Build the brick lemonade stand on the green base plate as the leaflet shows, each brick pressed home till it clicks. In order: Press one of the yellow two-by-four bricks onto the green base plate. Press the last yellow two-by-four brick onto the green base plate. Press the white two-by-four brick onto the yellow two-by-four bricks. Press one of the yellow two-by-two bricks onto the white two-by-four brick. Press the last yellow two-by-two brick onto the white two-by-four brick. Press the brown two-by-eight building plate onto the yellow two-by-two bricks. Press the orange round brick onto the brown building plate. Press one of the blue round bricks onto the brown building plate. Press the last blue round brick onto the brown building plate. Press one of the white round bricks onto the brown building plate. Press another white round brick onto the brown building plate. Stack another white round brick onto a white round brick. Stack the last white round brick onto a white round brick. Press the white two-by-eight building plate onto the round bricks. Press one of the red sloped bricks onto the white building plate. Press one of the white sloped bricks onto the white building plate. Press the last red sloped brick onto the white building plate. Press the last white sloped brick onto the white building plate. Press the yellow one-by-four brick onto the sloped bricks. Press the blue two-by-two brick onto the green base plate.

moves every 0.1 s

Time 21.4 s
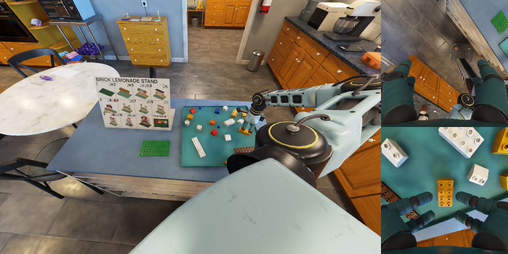C552 R582649365500600500545500589030t519476609i519523609m481523609r481477609e602546307 L383519232500600500575500566112t519566631i519434631m481434631r481566631e415499171 E459552

R501520500t500507496i500491495m500491495r500509495
R501519500t500500501i500501500m500501500r500499500
R501516499t500500501
R501512499i500504502m500504502r500496502
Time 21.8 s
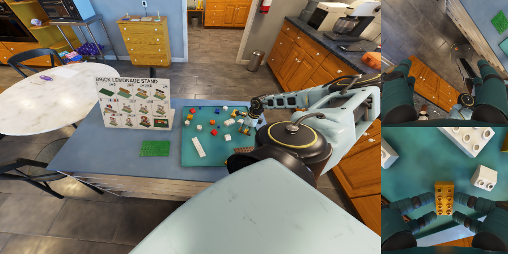C552 R583655365500600500545500589027t519478609i519521608m481521608r481479608e600548311 L383519232500600500575500566112t519566631i519434631m481434631r481566631e415499171 E459552

R500507498
hold
hold
hold
R500500499t500505500i500495500m500495500r500505500
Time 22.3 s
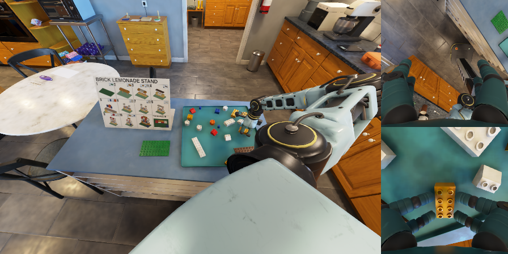C552 R583657365500600500545500589029t519477609i519523609m481523609r481477609e599549312 L383519232500600500575500566112t519566631i519434631m481434631r481566631e415499171 E459552

hold
R500501499t500505500
Rt500505500i500495500m500495500r500505500
R500500499t500501499i500499499m500499499r500501499
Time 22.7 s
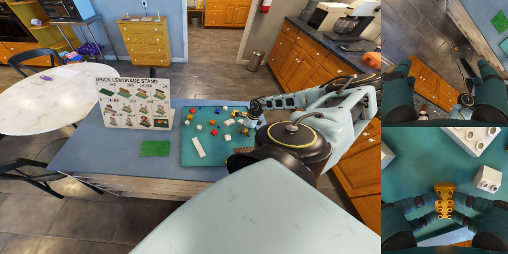C552 R583657365500600500545500589020t519482609i519519609m481519609r481482609e599549312 L383519232500600500575500566112t519566631i519434631m481434631r481566631e415499171 E459552

Rt500503498i500495498m500496498r500504498
Rt500505496i500492495m500492495r500507495
Ri500491495r500508495
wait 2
R499488499500501500500e505500493
R494477498500505500500e508497486
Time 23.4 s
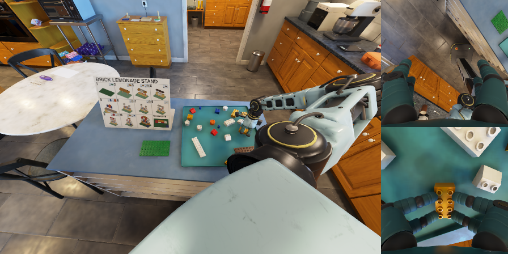C552 R583656365500600500546500589020t519483609i519519609m481518609r481482609e599549312 L383519232500600500575500566112t519566631i519434631m481434631r481566631e415499171 E459552

R480470495500516500500
R465471492500529500500
R449477488500539500500
R438483487500543500500
